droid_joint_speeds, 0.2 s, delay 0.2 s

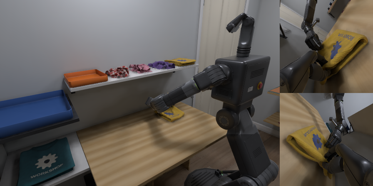R joints 50 12 -61 46 112 -53 -109, 544 19 835, 28 38 -88, -23 92 32, 2, tips 16 40 124, 22 57 125, 4 57 125, -12 51 122, -28 54 110. L joints 47 39 -68 65 119 -42 -103, 531 173 818, 34 -20 -92, -4 97 -23, 3, tips 15 -39 123, 21 -57 126, 4 -57 125, -13 -53 121, -27 -54 110. Torso joints 388. Base. Camera -481 967 1493, 81 -47 -35, -52 -85 -5

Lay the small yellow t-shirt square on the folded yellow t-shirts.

[0.00, 0.00, 0.00, 0.00, 0.00, 0.00, 0.00, 1.00, 0.000, 0.000, 0.000, 0.000, 0.000, 0.000, 0.000, 0.000, 0.000, 0.000, 0.000, 0.000, 0.000, 0.000, 0.000, 0.07, -0.03, -0.10, -0.01, -0.11, 0.05, 0.17, 1.00, -0.003, 0.018, 0.007, 0.001, -0.015, 0.001, 0.000, -0.015, 0.004, 0.000, -0.017, 0.001, 0.000, -0.020, 0.000, 0.000, 0.000, 0.000, 0.00]
